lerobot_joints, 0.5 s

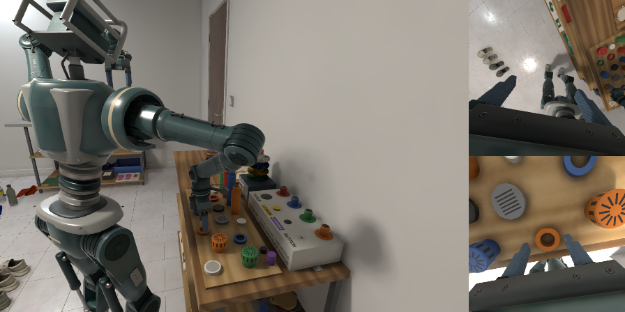R joints 53 87 -104 137 42 -60 112, 212 -333 48, 5 -5 -100, -73 -68 0, 65. L joints -24 134 58 105 135 -99 50, 353 221 504, 0 0 -100, 0 -100 0, 110. Torso joints 492. Base. Camera -439 -755 583, 86 40 -32, 44 -90 5
{"right_j1.pos": 52.6, "right_j2.pos": 87.3, "right_j3.pos": -104.4, "right_j4.pos": 136.8, "right_j5.pos": 42.0, "right_j6.pos": -60.1, "right_j7.pos": 111.6, "right_grip.pos": 59, "left_j1.pos": -24.3, "left_j2.pos": 134.5, "left_j3.pos": 58.0, "left_j4.pos": 105.2, "left_j5.pos": 135.4, "left_j6.pos": -98.8, "left_j7.pos": 50.3, "left_grip.pos": 100, "t1.pos": 492.1, "forward.pos": 0.0, "left.pos": 0.0, "turn_left.pos": 0.0}

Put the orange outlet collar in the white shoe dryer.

{"right_j1.pos": 49.9, "right_j2.pos": 84.0, "right_j3.pos": -105.8, "right_j4.pos": 133.4, "right_j5.pos": 37.8, "right_j6.pos": -58.2, "right_j7.pos": 114.7, "right_grip.pos": 59, "left_j1.pos": -24.3, "left_j2.pos": 134.4, "left_j3.pos": 58.0, "left_j4.pos": 105.2, "left_j5.pos": 135.4, "left_j6.pos": -98.8, "left_j7.pos": 50.3, "left_grip.pos": 100, "t1.pos": 492.1, "forward.pos": 0.0, "left.pos": 0.0, "turn_left.pos": 0.0}
